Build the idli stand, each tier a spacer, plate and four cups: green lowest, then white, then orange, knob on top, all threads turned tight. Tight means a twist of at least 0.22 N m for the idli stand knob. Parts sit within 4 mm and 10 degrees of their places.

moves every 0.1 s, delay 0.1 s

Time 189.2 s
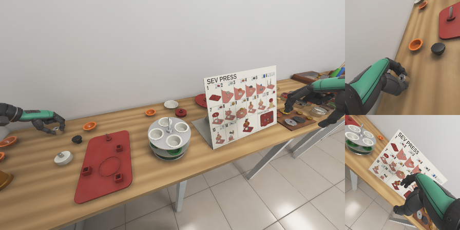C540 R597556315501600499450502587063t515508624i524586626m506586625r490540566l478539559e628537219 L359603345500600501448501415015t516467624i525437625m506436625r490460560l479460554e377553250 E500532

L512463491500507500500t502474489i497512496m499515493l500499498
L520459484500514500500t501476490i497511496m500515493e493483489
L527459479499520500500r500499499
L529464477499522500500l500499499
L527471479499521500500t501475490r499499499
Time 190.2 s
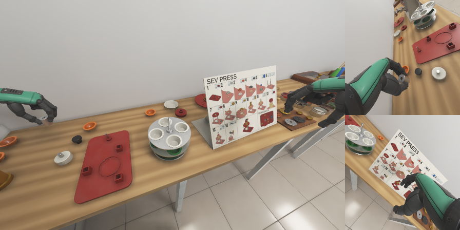C540 R597556315501600499450502587063t515508624i524586626m506586625r490540566l478539559e627537219 L376575331499600501418500443016t516468624i523437625m506436625r490458556l478458551e373543241 E500532

L500500500499501500500
hold
L500500500500500500500
hold
hold
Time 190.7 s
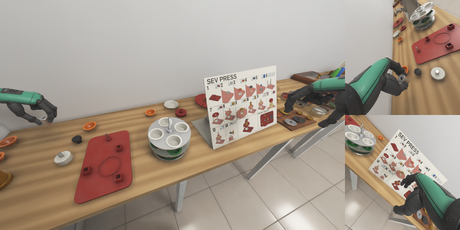C540 R597556315501600499450502587063t515508624i524586626m506586625r490540566l478539559e627537219 L376575331500600500417499444016t516468624i523437625m506436625r490458556l478458551e373543242 E500532

hold
B501496502
B503488505
B506479508
B509471511
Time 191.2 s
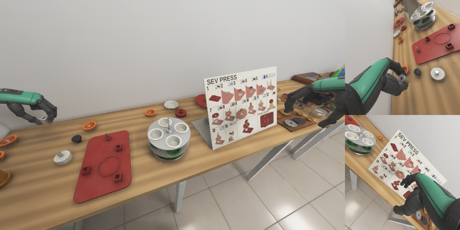C540 R597556315501600499450502587063t515508624i524586626m506586625r490540566l478539559e628537219 L376575331500600500418500443016t516468624i523437625m506436625r490458556l478458551e373543242 E500532

B512464514
B514457518
B516451520
B517445522
B519440524
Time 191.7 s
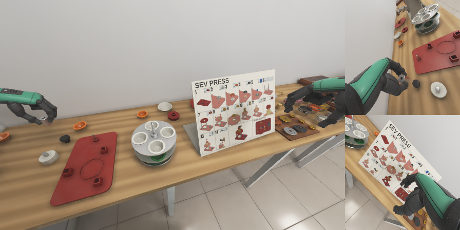C540 R597556315501600499450502587063t515508624i524586626m506586625r490540566l478539559e625537217 L376575331500600500418500443016t516468624i523437625m506436625r490458556l478458551e371543242 E500532

B520435526
B522433528
B523431528
B523430529
B522430528
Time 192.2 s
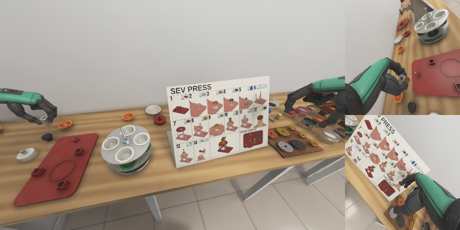C540 R597556315501600499450501587063t515508624i524586626m506586625r490540566l478539559e624537217 L376575331500600500418500443016t516468624i523437625m506436625r490458556l478458551e369543242 E500532

L500499500 B522432528
B522434527
B520437526
B519441524
B517446522
